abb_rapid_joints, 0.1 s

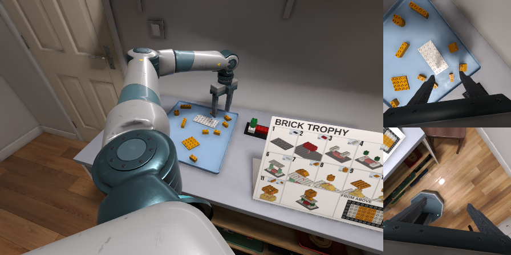R joints 108 59 -88 130 -72 97 -107, 441 -279 246, 0 0 -100, 0 -100 0, 128. L joints 94 84 -99 88 -89 84 -73, 489 674 86, 1 0 -100, 97 23 1, 78. Torso joints 663. Base. Head 68 41. Camera 86 79 596, 28 70 -66, 93 -38 0
T_ROB_R: MoveAbsJ [107.9,58.7,-88.3,130.0,-71.9,96.8,-107.4], vmax, fine, tool0;
T_ROB_R: g_MoveTo 128.0;
T_ROB_L: MoveAbsJ [93.7,83.9,-99.1,87.7,-89.5,84.1,-73.3], vmax, fine, tool0;
T_ROB_L: g_MoveTo 77.9;
Set_torso [662.8];
Set_base [0.0,0.0,0.0];
Set_head [67.7,41.1];

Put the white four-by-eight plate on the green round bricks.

T_ROB_L: MoveAbsJ [92.2,88.7,-99.1,87.6,-89.8,82.9,-66.1], vmax, fine, tool0;
Set_base [-0.1,0.0,0.0];
